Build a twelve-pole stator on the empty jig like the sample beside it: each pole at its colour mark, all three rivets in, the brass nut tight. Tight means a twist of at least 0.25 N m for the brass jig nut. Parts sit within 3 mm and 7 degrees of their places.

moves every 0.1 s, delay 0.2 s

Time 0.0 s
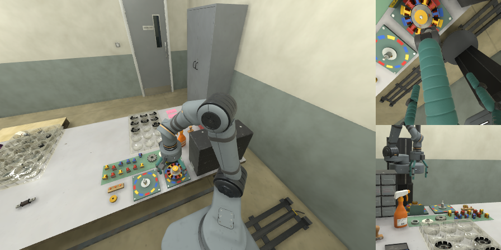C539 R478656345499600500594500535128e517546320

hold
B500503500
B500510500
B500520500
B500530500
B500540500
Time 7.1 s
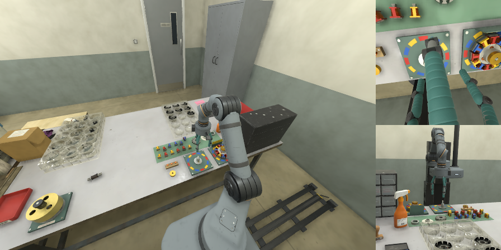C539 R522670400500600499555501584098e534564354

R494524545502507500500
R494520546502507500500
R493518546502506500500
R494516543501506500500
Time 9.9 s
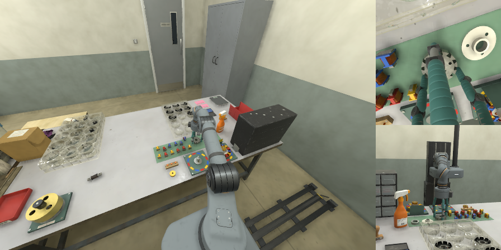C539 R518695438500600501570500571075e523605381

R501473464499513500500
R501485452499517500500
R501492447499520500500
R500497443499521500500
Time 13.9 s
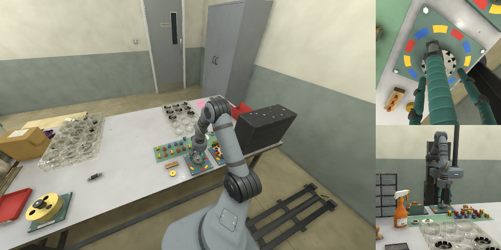C539 R517690387500600501600500510088e528568356

R473478525500504499460e486502503
R462492536499505499460
R458499539499506500460
R458501539500506500463
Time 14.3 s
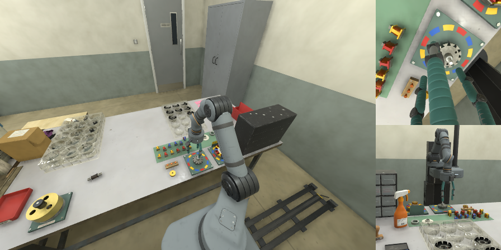C539 R510677394500600501600500506077e526563353

R459501538501506500500
R459502539501506500500
R459505539501506500500
R461512537501505500500
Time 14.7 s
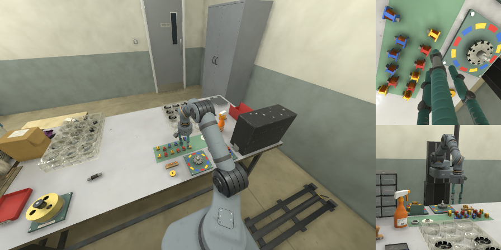C539 R493677411500600499600500497042e513573363

R465521533502503500500
R473524527502502500500
R481520520
R489513512
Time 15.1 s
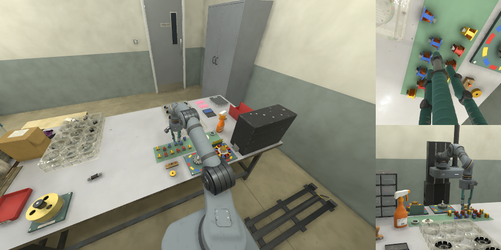C539 R477683425500600499600499490036e499590373

hold
R499501502
hold
hold
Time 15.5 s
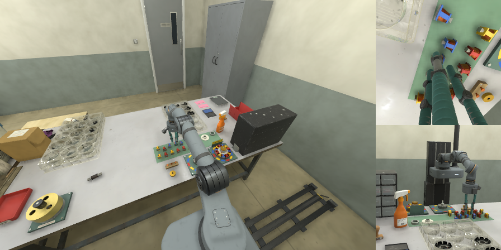C539 R473688429500600500599500490036e494602376

R500504501
R501507500500501500500
R501509500
R500509500500501501500
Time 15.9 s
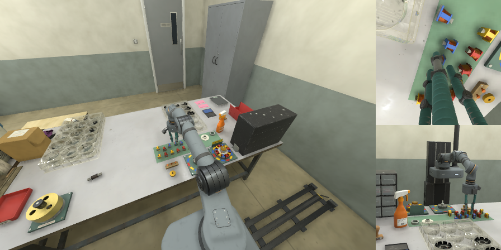C539 R473689430500600500599500489036e494602376

hold
R500502500500500500464
R500500501
hold
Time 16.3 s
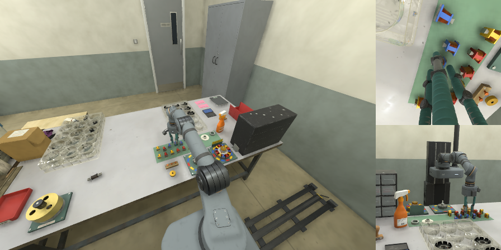C539 R473692429500600500599500488036e494603376

hold
hold
hold
R500498500
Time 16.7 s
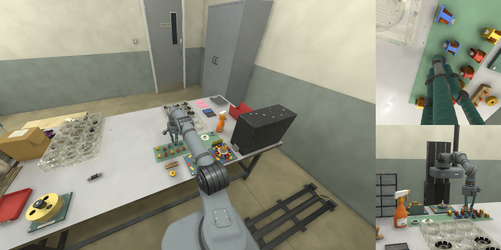C539 R473692430500600500599500488023e494604376

R500491500
R500481500
R500467499
R502457498500499500500
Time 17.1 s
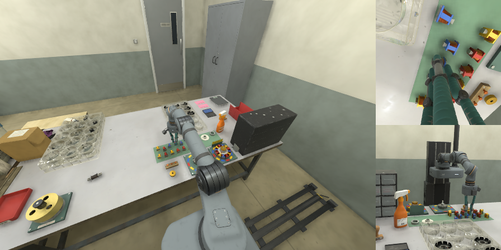C539 R473689430500600500599500488023e494603376

R514460489500493500500
R528471479500487500500
R539484471499482500500e536456481
R543494467499480500500e538465480
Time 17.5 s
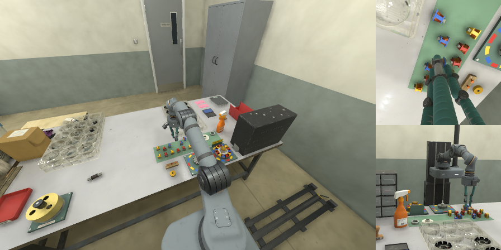C539 R477674427500600501600500495023e497591373

R543500465498479500500
R542500465498478500500
R542500466499478500500
R543500466499479499500
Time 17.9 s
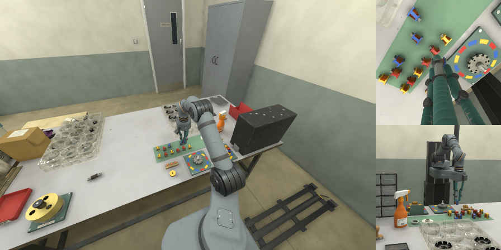C539 R494671413499600501597500525023e512573364

R544500466499479499500
R543500466498479500500
R543500466498478500500
R541501468499480500500
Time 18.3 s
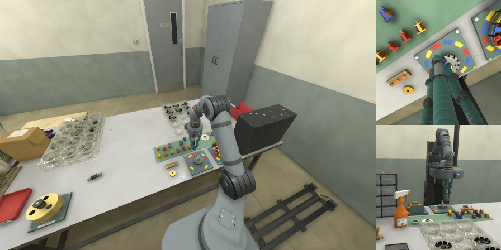C539 R513671398500600502584499555023e526563354

R533508474499484499500
R522517482499489499500
R510521492499494500500
R503519498
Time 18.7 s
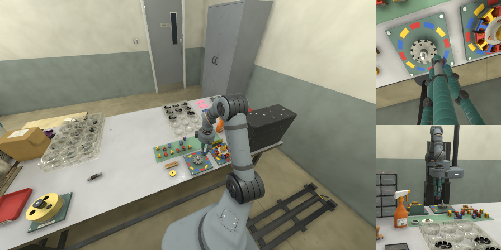C539 R528673386500600501566500575023e537557346

R500511500
R500504500
hold
hold
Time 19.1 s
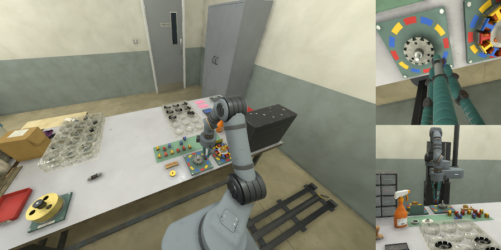C539 R530680384499600500564500577023e538561349

R501502500500500501500
R501505500501499502500
R501508500
R500510500
R499509500
